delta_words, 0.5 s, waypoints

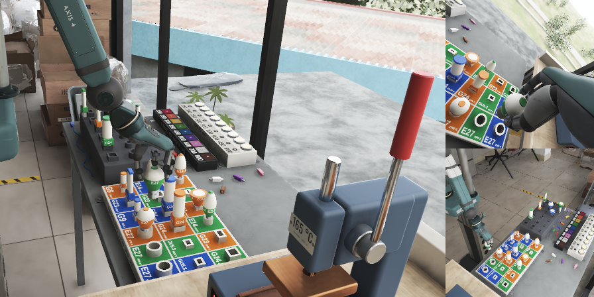R -111 523 937, -1 100 0, 96 1 27, 27, tips 15 17 124, 15 74 125, 6 45 62. Base. Camera 787, 4 42 90, 100 -10 0

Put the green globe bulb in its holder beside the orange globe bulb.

R right 5 down 109 away 6 tipaway 0 close 15t500515498i501485497m500499501 B500500500
